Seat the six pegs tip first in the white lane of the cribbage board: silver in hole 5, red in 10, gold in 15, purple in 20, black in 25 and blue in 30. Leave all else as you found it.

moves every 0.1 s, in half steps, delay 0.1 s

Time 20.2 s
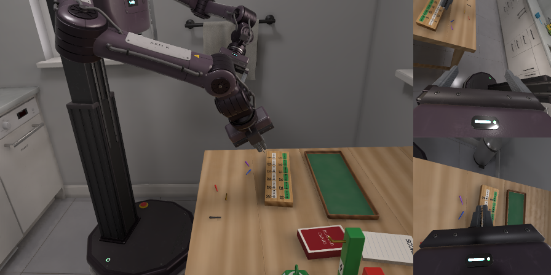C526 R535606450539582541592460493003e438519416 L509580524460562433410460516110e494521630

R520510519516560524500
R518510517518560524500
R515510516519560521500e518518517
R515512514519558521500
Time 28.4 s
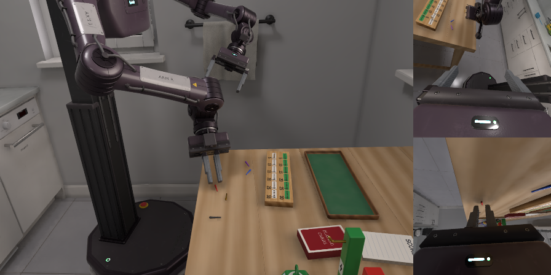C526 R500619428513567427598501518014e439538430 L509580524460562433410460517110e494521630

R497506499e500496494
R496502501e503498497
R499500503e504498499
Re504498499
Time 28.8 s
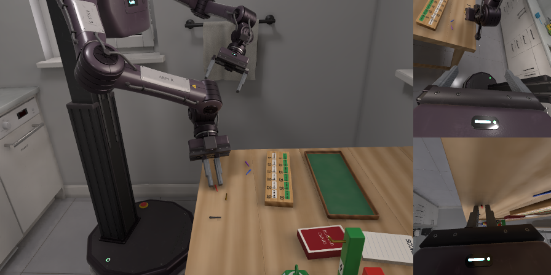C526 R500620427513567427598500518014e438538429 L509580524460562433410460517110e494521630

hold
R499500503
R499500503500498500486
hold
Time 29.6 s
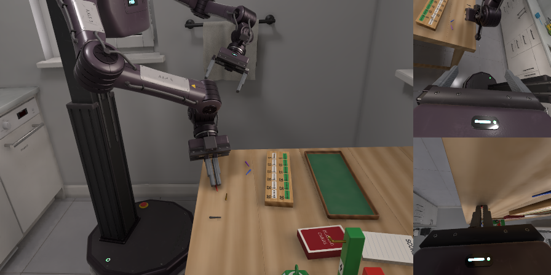C526 R500620427514566427598500519003e438538429 L509580524460562433410460516110e494521630

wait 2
R496496501501502497500
R496488501502504493500
R498478501506506486500
R498472501512510477500
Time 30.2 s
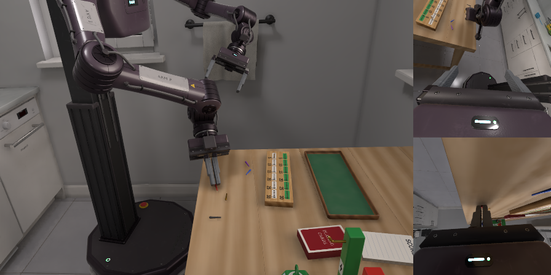C526 R500619428515567427598498518003e437538428 L509580524460562433410460517110e494521630

R498468501514512471500
R498470501514512471500
R498478501512510477500
R498488501
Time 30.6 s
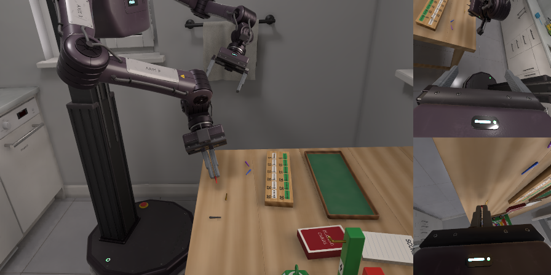C526 R500612427523570433597475507003e431531420 L509580524460562433410460517110e494521630

R498496501501502497500
hold
hold
R503488503505508488500
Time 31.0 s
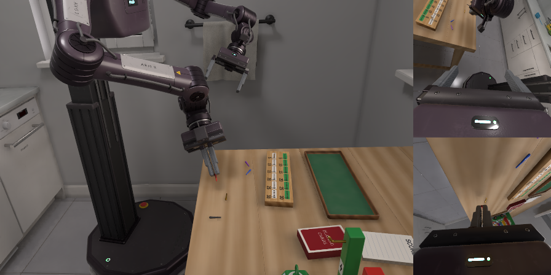C526 R500612427524571434596472505003e430530420 L509580524460562433410460516110e494521630

R508476506513518475500
R516474510520528464500
R525478513524536457500
R533482517529538453500
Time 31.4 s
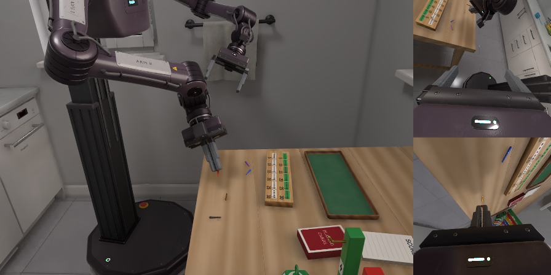C526 R503608429528573438587454485003e427529418 L509580524460562433410460517110e494521630

R538484520529538453500
R544488522532540455500
R549492524533540456500
R550494526533540458500
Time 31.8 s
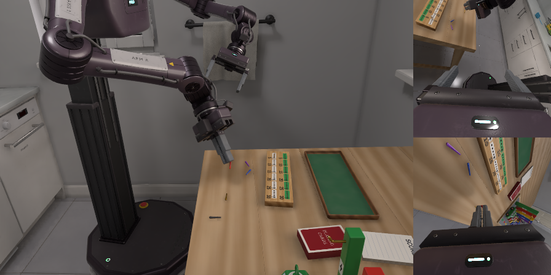C526 R512605433536576445557436449003e426529418 L509580524460562433410460516110e494521630

R551498528536540460500
R553498528538542461500
R553498528539542463500
R550504526539542465500e515526522
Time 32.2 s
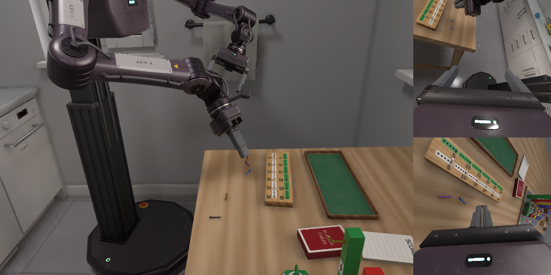C526 R524605439543578454517443419003e427535423 L509580524460562433410460517110e494521630

R549506524539542465500
R544510522541542469500
R540516521541542471500
R533520519540540473500
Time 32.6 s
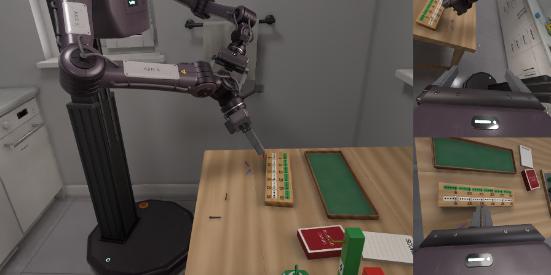C526 R535607444548579463476471407003e429541429 L509580524460562433410460517110e494521631

R526518515535536477500
R518516509524526484500
R511514507516516491500
R505506503
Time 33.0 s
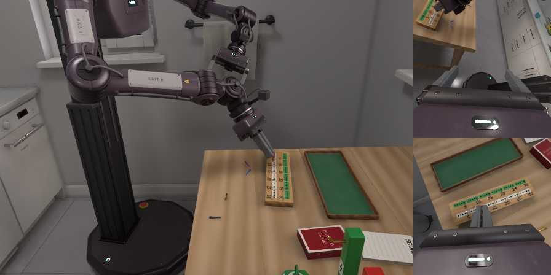C526 R540612447552580470452498412003e429546434 L509580524460562433410460517110e494521631

hold
R498498501500500500500
hold
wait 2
R496502501
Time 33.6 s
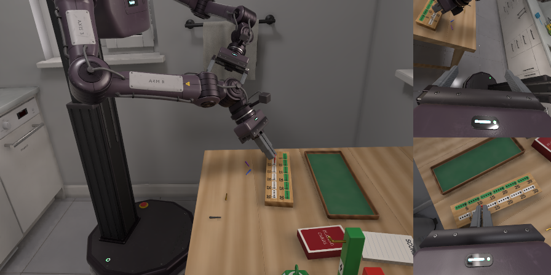C526 R541612447552580470450500413003e429546434 L509580524460562433410460517110e494521631

R496504501
R496504501
R498504501
R498506501
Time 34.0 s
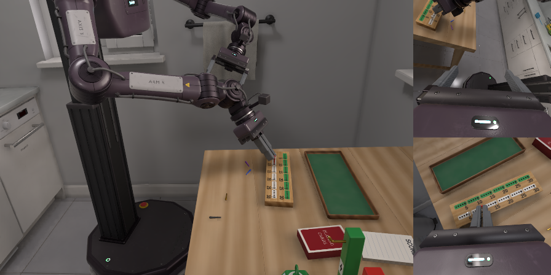C526 R541613447552580470450500413003e429546435 L509580524460562433410460517110e494521631

R498506501
R498504501
hold
hold
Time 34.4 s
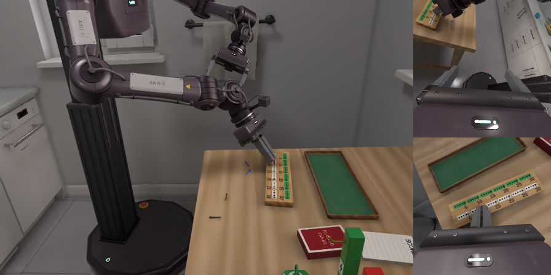C526 R541615447552580470450500413003e430546435 L509580524460562433410460517110e494521631

hold
R498504501
R498512501
R498516501
R496518501
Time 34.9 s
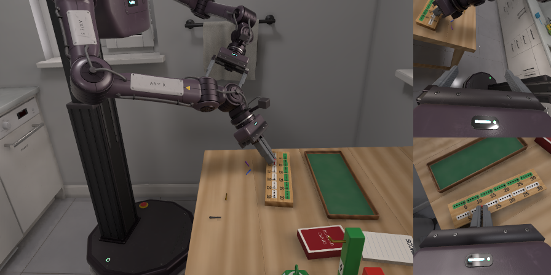C526 R541616448553580470450500413003e430547435 L509580524460562433410460517110e494521631

R496520501
R496520499
R496520499 L501500497
R496518499
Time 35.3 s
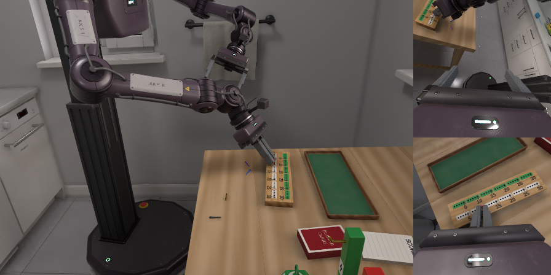C526 R541616448554579470450500413004e430546435 L509580524460562433410460517110e494521630

R496510499
R496502499
R496496499
R496492501
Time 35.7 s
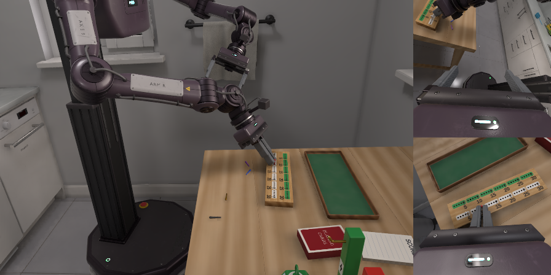C526 R541616448552580470451500413003e430547435 L510580524460562433410460516110e494521630

hold
hold
hold
hold
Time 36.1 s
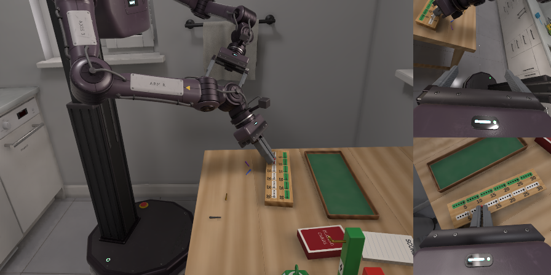C526 R541616448552580470451500413003e430547435 L509580524460562433410460517110e494521631

R497500499499500498510
R497502499499500498511
R498502501500500500500
hold
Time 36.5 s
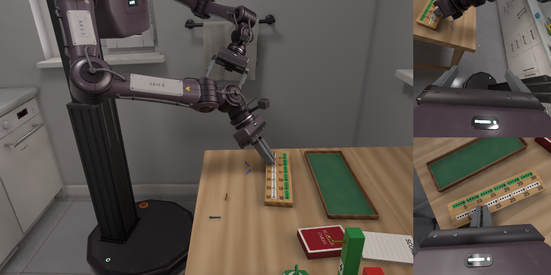C526 R541616447552580470451500413013e430547435 L509580524460562433410460517110e494521630

R498498501
hold
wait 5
R497492499
R497486499502502499500
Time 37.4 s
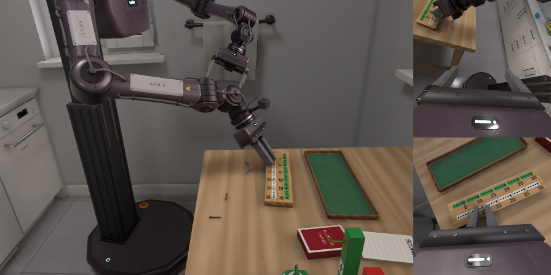C526 R541616447552580470451500413014e429547435 L509580524460562433410460517110e494521630

R492478496509510501500e497502505
R485474492516518505500
R478472482525528507500
R466478471532536509500
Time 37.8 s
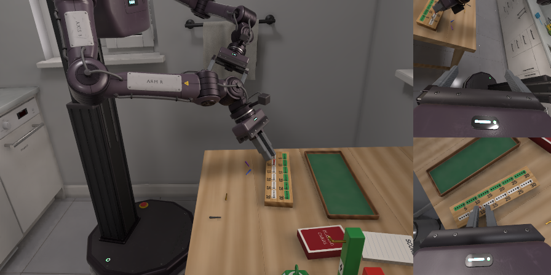C526 R538611445546585474439508421014e427549438 L509580524460562433410460516110e494521630

R455484462533540511500
R449490457531542511500
R446494454527544513500
R442498449526546515500
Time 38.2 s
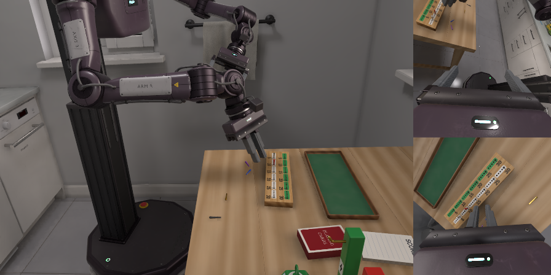C526 R528608436532593482417518447014e424558453 L509580524460562433410460517110e494521630

R440500449526546515500
R441504451524546516500
R444514455522546518500
R449522457519544519500
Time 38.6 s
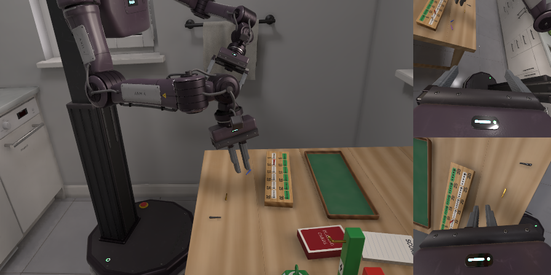C526 R515610424515598492402514483014e430560466 L509580524460562433410460517110e494521630

R457530463516542518500
R463534469514540517500
R473532479509528514500
R483526484503516510500
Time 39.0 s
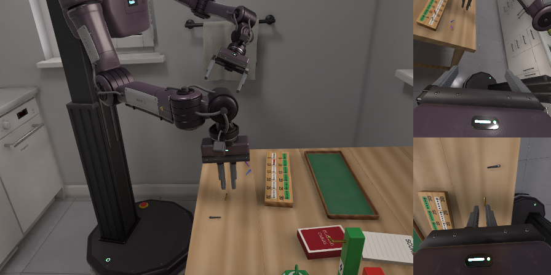C526 R507616418503600500401503510014e433560466 L509580524460562433410460516110e494521630

R489516493501508504500
R496504499
hold
hold
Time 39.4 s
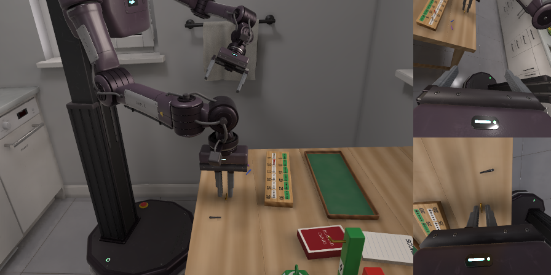C526 R506620416500600501401500515014e433559464 L509580524460562433410460516110e494521630

hold
R500504500
R500512500500498500500
R498512501
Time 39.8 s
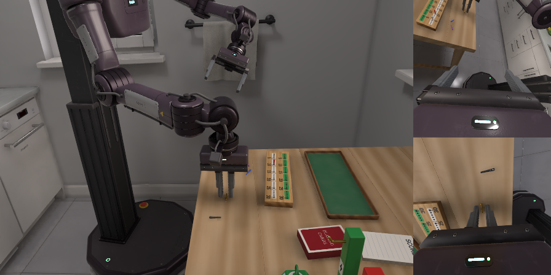C526 R506620416500600501401500515014e433559463 L509580524460562433410460516110e494521630

R498506501
hold
hold
R498500501499500498486
hold
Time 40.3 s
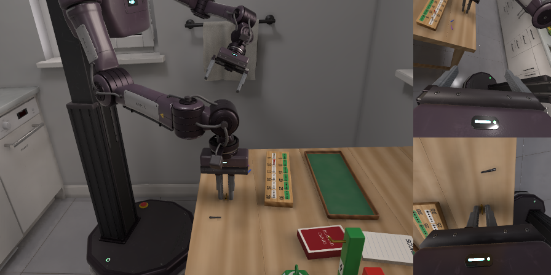C526 R506622416500600501401500514014e433559462 L509580524460562433410460517110e494521630

hold
hold
hold
hold
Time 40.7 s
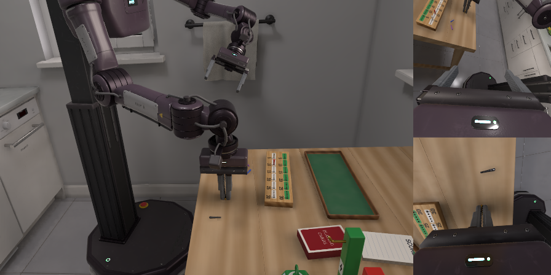C526 R506622416500600500401500514003e433559463 L509580524460562433410460517110e494521630

hold
hold
R501496502500512500500
R501490502500528500500
R498488501500546500500
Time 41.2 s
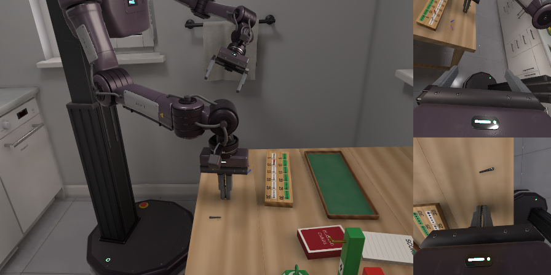C526 R506621417500600500402500521003e433559463 L509580524460562433410460516110e494521630

R496490501500558500500
R496494501498568501500
R496498501498572501500
R496502501500564500500
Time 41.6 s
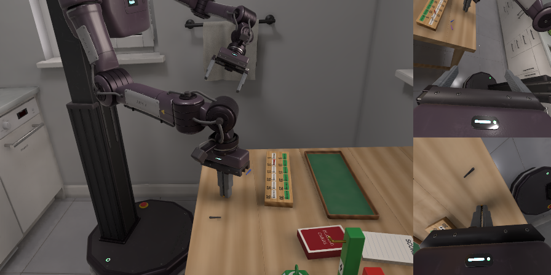C526 R506620416500600500427500568003e432560467 L509580524460562433410460517110e494521630

R498504501500550500500
R501506502499534498500
R498508501499520498500
R496506501500510500500
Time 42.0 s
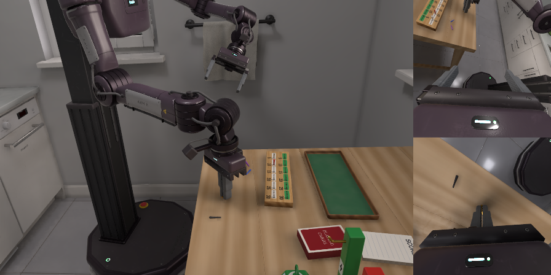C526 R506622417501600500449500586003e431560468 L509580524460562433410460516110e494521630

R498502501500502500512
hold
R498502501500500500500
hold
hold
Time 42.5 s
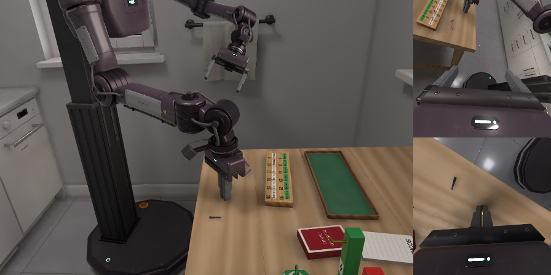C526 R506622416500600500450500587005e431560467 L509580524460562433410460517110e494521630

hold
hold
hold
R499494503507500487500
R499488503515500474500e516502537
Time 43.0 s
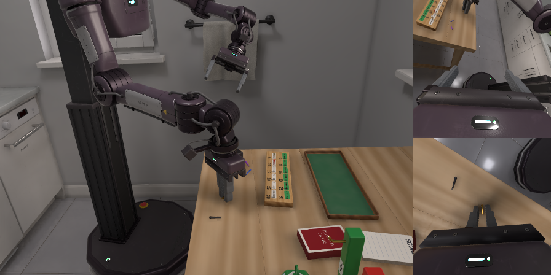C526 R506622416500600500450500587015e431560467 L509580524460562433410460517110e494521630

R498486501522498462500e537498551
R496486499526498454500
R496490499527500452500
R496494499528502454500
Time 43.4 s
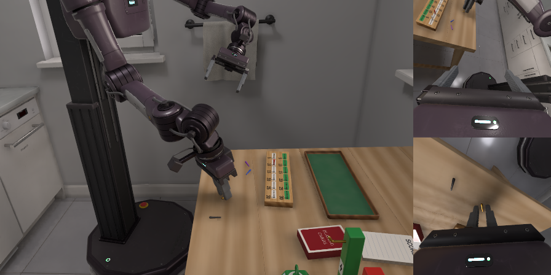C526 R506619416531593518449500586015e443558481 L509580524460562433410460517110e494521630

R494498500526500456500
R494498500525500459500
R494498500521500466500
R496498499514500477500
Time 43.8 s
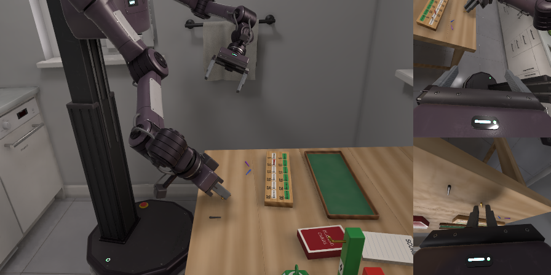C526 R505618416559573534449500586015e459549476 L509580524460562433410460517110e494521630

R496498499509500487500
hold
hold
hold
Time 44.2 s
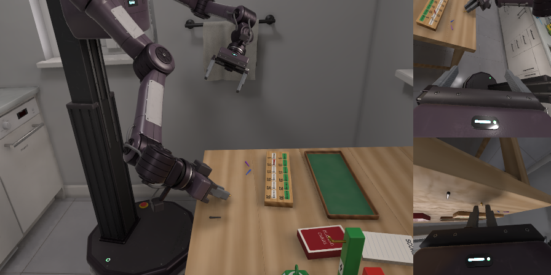C526 R505618416565566538449500586015e461547473 L509580524460562433410460516110e494521631

R498502501
R500506500500502500500
R498508501
R498506501
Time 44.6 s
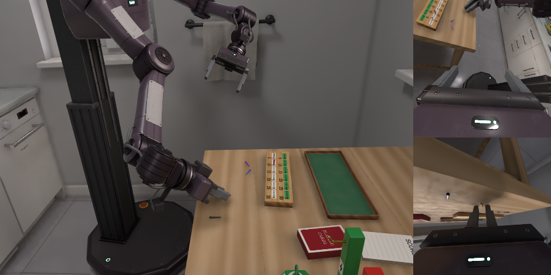C526 R505619416565566538450500587015e460548473 L509580524460562433410460516110e494521630

hold
R498502501
hold
R498502501501500502485
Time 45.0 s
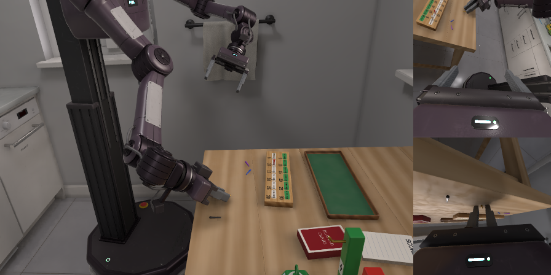C526 R505620416565566538450500587015e460548473 L509580524460562433410460517110e494521630

hold
hold
hold
hold
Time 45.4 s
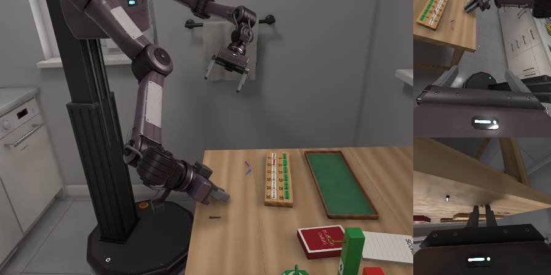C526 R505620416565566538450500587012e459548473 L509580524460562433410460517110e494521630

R497502503500500500500
R497500503
R497494503497498499500
R497486503493494498500
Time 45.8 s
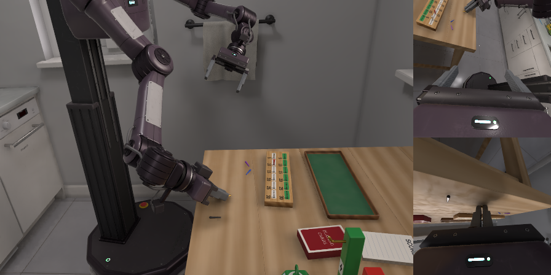C526 R505620416565566537450500587003e460548473 L509580524460562433410460517110e494521630

R498474501484486495500
R498468501476480491500
R500468500473478487500
R498472501476478489500
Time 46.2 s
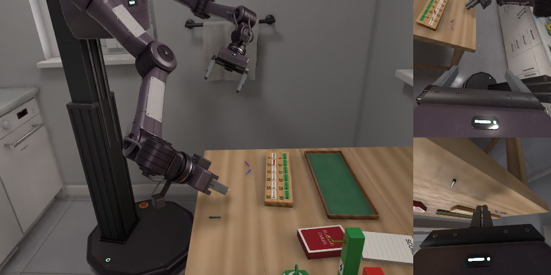C526 R505615416564568535441515579003e462547475 L509580524460562433410460517110e494521630

R498482501486486494500
hold
hold
R501488502490490495500
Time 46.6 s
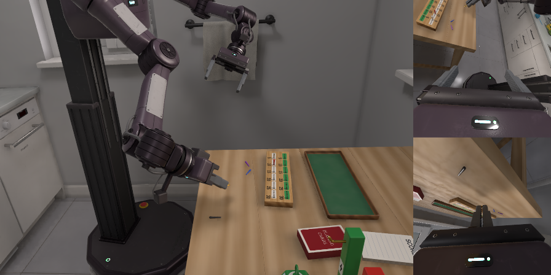C526 R505612416564569534435524572003e464545476 L509580524460562433410460517110e494521630

R506478505476478489500
R511476509464468484500
R517478514455460483500
R522482516450454482500
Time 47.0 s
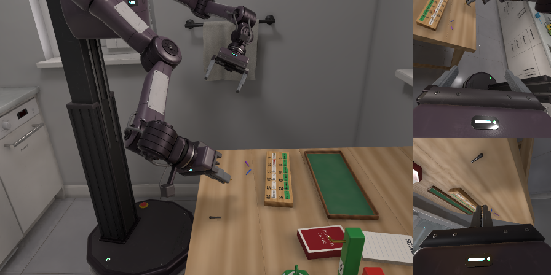C526 R507608417564570532427544552003e466544477 L509580524460562433410460517110e494521630

R525486520450452482500
R527488521450454482500
R532490522451454484500e468526525
R534494523451454484500
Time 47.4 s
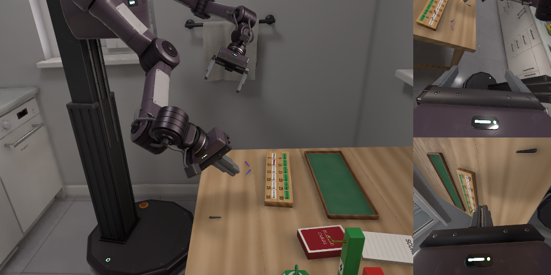C526 R515605422563573526425566496003e462547483 L509580524460562433410460517110e494521630

R536496522451452484500
R537498526452452486500e426546498
R537498526452452488500e421544487
R535500527452452488500e430534484
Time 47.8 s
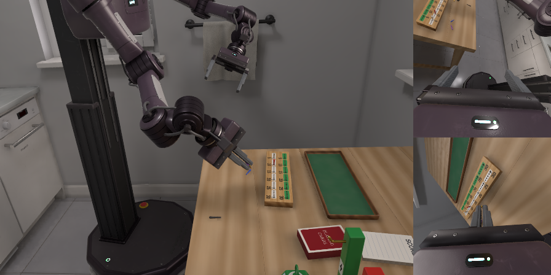C526 R522605427561576522439563452003e451554484 L509580524460562433410460517110e494521630

R537502524452452488500
R537504524453450489500
R534508523453450491500
R529514518453450491500
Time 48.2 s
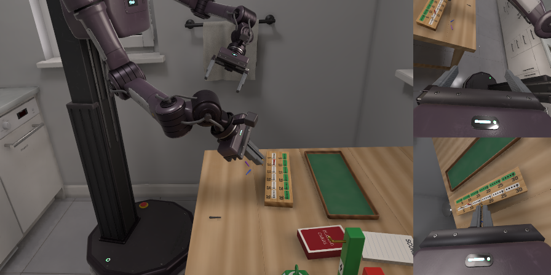C526 R532606433560578517475539411003e436560478 L509580524460562433410460517110e494521630

R526516515453450491500
R521516512456454493500
R518516511463458495500
R511514507474470496500
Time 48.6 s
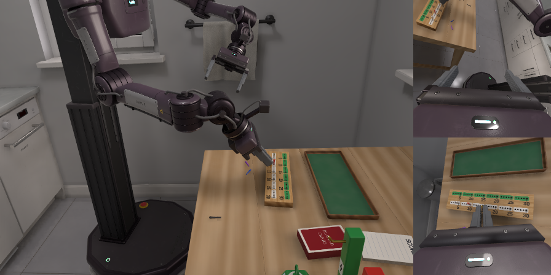C526 R537610437559580513507511401003e430561471 L509580524460562433410460517110e494521630

R508510504482482497500
hold
R498500501498498501500
hold
